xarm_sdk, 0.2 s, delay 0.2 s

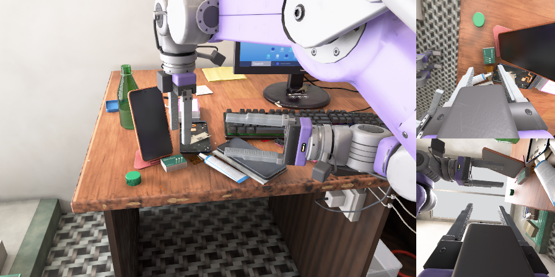R 541 287 135, 30 95 0, 0 0 -100, 60. L 646 375 94, 1 1 -100, 95 31 1, 56. Camera 7 416 437, 86 -14 -49, -15 -99 1
right.set_servo_cartesian([541.4, 286.8, 134.9, -89.9, 0.0, -17.4])
right.set_gripper_position(642)
left.set_servo_cartesian([646.2, 375.5, 94.5, 179.4, -0.3, 107.9])
left.set_gripper_position(598)

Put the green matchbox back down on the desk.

right.set_servo_cartesian([541.1, 286.6, 135.1, -89.8, 0.1, -17.3])
left.set_servo_cartesian([630.5, 374.4, 129.0, 179.4, -0.3, 107.9])
left.set_gripper_position(741)
